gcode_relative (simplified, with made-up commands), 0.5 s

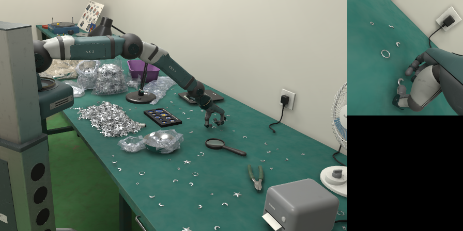R 654 -469 5, 3 -2 -100, 77 -63 3, 15, tips 17 26 106, 17 68 108, 7 43 74. Base. Camera -850 -986 715, 83 40 -39, 45 -89 5

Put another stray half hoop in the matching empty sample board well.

G91 G1 X0.4 Y0.4 Z-8.8 A0.0 B0.0 C0.0 S10.1
M100 (thumb) 0.1 4.2 0.6
M100 (index) -0.2 -5.0 -0.5
